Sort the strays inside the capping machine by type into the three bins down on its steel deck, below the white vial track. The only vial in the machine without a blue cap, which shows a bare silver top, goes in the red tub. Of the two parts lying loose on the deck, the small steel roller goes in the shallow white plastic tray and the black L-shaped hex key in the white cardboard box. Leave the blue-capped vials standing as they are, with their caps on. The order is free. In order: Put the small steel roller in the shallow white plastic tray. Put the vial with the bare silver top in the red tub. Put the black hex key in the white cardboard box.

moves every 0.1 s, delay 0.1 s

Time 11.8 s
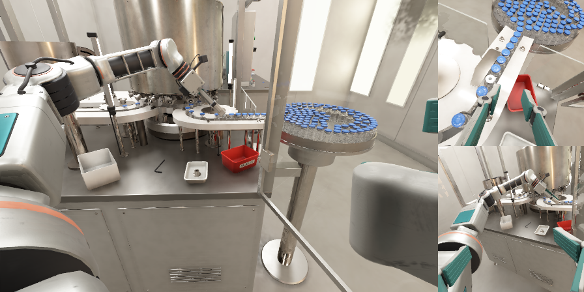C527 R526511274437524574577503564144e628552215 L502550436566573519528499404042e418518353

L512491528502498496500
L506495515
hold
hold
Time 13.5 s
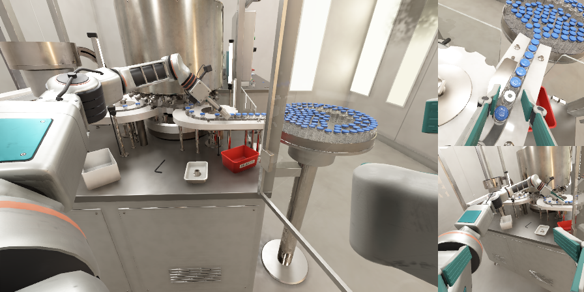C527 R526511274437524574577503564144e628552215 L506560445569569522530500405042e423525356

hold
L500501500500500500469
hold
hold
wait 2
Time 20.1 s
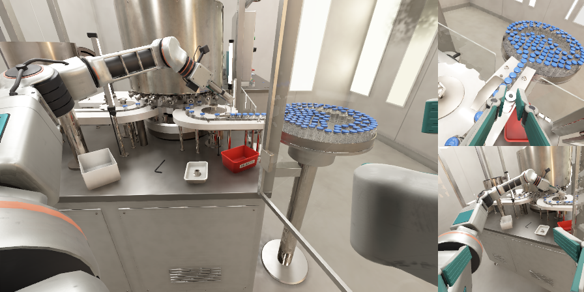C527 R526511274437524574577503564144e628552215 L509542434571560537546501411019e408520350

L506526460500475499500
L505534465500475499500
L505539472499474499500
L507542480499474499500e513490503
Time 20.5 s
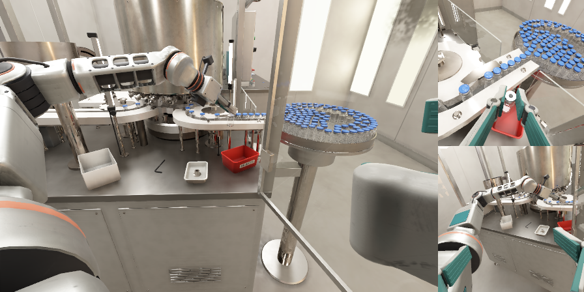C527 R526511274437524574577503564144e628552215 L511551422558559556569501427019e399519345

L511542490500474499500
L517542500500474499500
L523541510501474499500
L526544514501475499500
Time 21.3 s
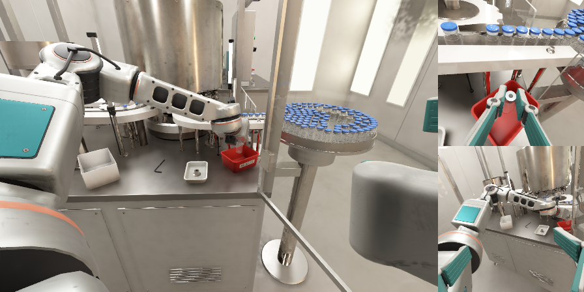C527 R525510273437524574577503564144e628552215 L521581423524559577595501470019e428511352

L501535500
L500524500
hold
L500506500500500500515
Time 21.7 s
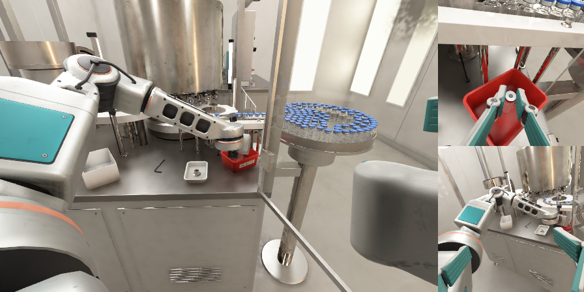C527 R525510273437524574577503564144e628552215 L522593423523559578596500472019e433517355

hold
hold
hold
hold
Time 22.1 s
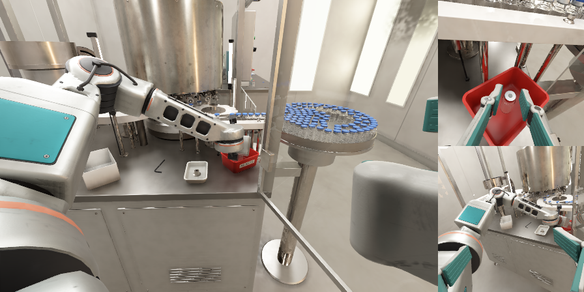C527 R525510273437524574577503564144e628552215 L522594423523559578596500472034e434517356

hold
L499486500
L497474500500500501486
L489468498500499504500
L478471496500499508500
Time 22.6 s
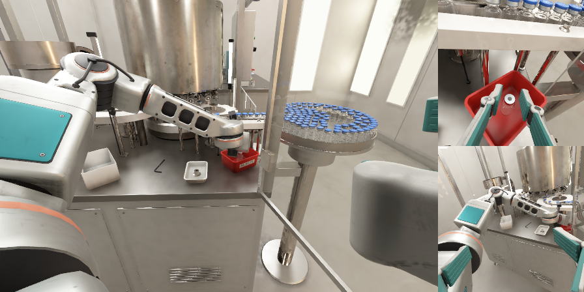C527 R525510273437524574577503564144e628552215 L521587423522559578596501472030e432514354

L461481494500498513500
L446489492501497517500
L436495491500496517500e471488488
L432499491500496516500
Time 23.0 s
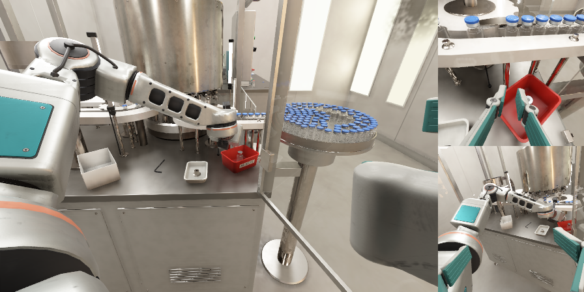C527 R526510273437524574577503564144e628552215 L506582421511561579595516474020e424508350

L431504494498495513500
L430507495498496510500
L431509497496496506500
L432511498495496503500
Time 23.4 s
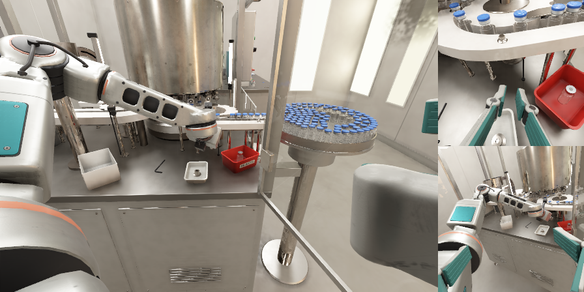C527 R526511274437524574577503564144e628553215 L487584419501563578594527477020e414508347

L438512498493497500500
L444513499492497498500e442541482
L451512498491498496500e447545481
L457512498491498496500e457534480
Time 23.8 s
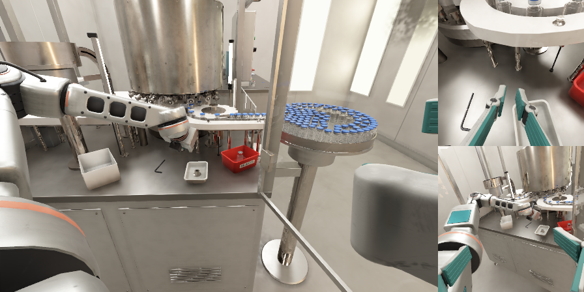C527 R526511274437524574577503564144e628553215 L466587419499568573594525478020e394518342

L463510498491499495500e468513478
L465509498490499495500e479493478
L460508498489498494500e481481474
L452509497486498492500e481478470
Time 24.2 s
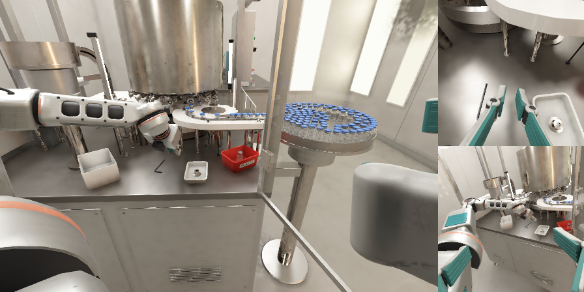C527 R526511274437524574577503564144e628552215 L452591418503577564596515477020e380523333

L450510496484498491500
L454509496485498491500
L466506497488498493500
hold
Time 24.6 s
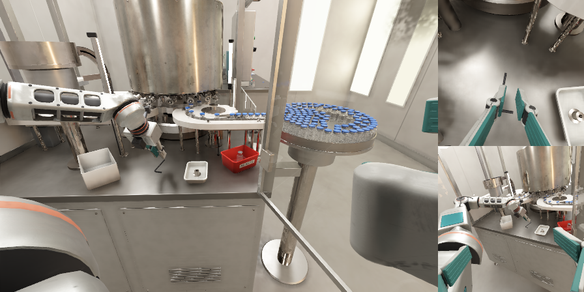C527 R526510273437524574577503564144e628552215 L438593417510585551597502477020e375518324

L492502499497499498500
L498501500
hold
hold
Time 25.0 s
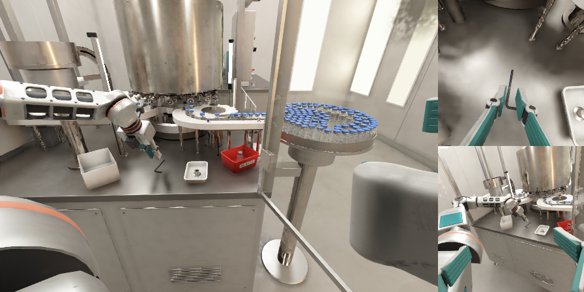C527 R526510274437524574577503564144e628552215 L435594417511586549598500478020e374518323

L500513506500501500500
L501525511500503500500
L502533512
L502532510
L502524506
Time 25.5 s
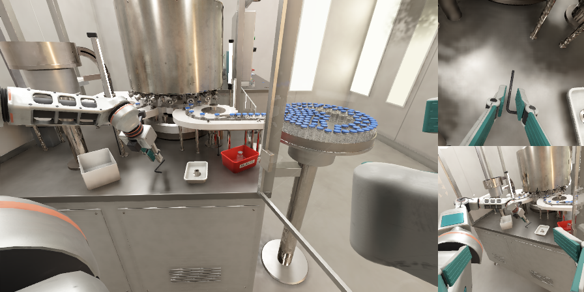C527 R526511273437524574577503564144e628552215 L436601419512587548597500475020e375523326

L501518503
L500511502
hold
hold
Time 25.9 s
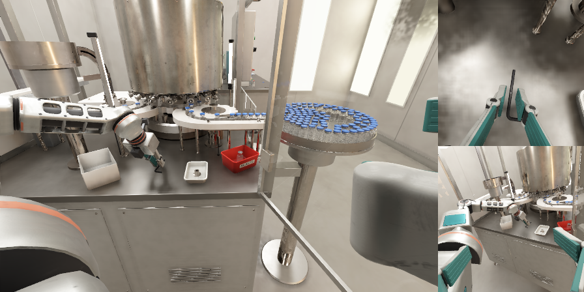C527 R526510273437524574577503564144e628552215 L436606421512586549597500475020e375525328

hold
L500504500499500500490
L500504500499500500490
L500504500499500500490
hold
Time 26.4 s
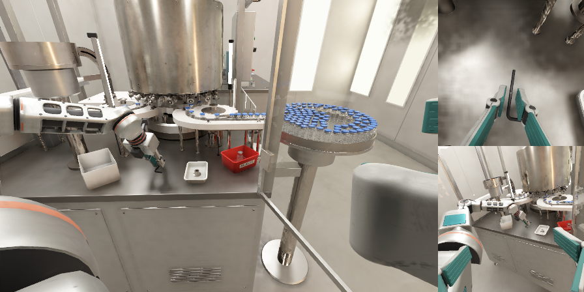C527 R526511274437524574577503564144e628552215 L436606421512586549597500475020e375525328

L500504500499500500495
L500504500500500500495
L501503500
hold
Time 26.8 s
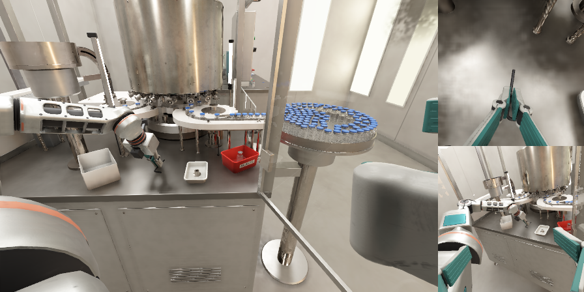C527 R526511274437524574577503564144e628552215 L436607421512586549597500475005e375525328

hold
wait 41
L500496499
L500483496
L499470493
